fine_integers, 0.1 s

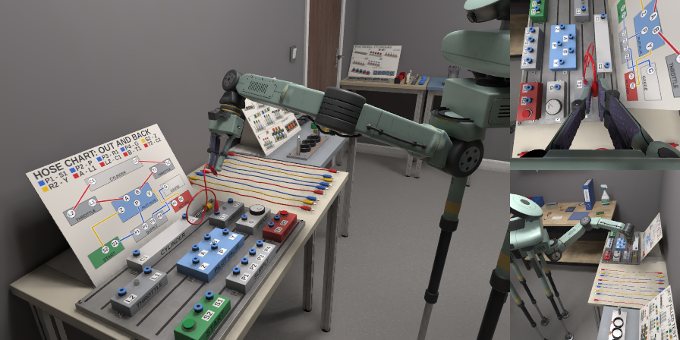R 858 -72 179, 28 46 -84, 86 -52 0, 11. Base. Camera 743 890 579, 0 -92 -40, -100 1 -3
85813,-7218,17853,-24156,-13641,-7147,1080,0,0,0

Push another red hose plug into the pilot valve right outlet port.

85067,-3797,17553,-25071,-10605,-9206,44,4,-1,0
